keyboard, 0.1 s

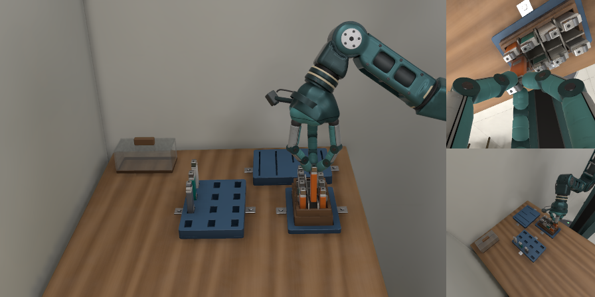R 146 550 1047, -1 100 -5, 90 3 44, 8, tips 0 -13 152, 10 6 151, -11 7 152. Base. Camera 686, -2 44 90, 100 6 0

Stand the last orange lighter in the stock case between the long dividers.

> f10 x8 index 1 1 1 middle 0 -1 0
